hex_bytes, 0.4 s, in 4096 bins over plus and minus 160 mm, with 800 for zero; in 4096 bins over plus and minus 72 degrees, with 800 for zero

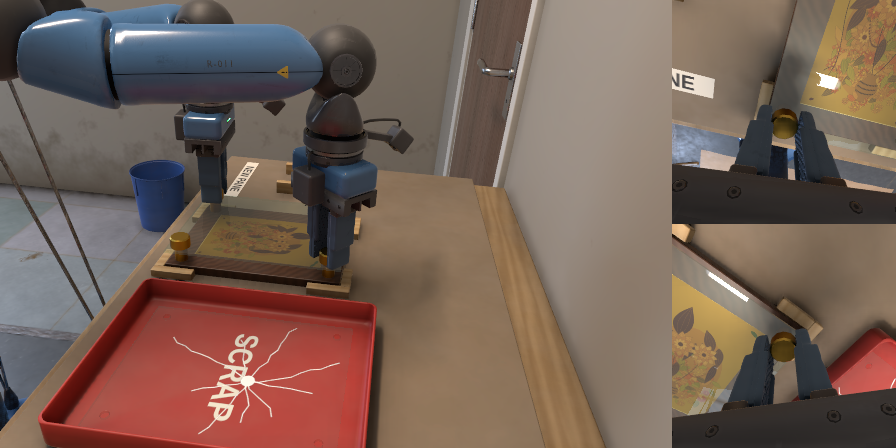R 10 336 555, 0 100 0, 65 0 -76, 23. L -160 337 714, 0 100 0, -3 0 -100, 24. Base. Camera 401, 3 47 88, 100 -5 0

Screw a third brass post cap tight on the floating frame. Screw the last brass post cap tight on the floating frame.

8008008007FF7FE83F9798007FB7FA80080083F95E800800800
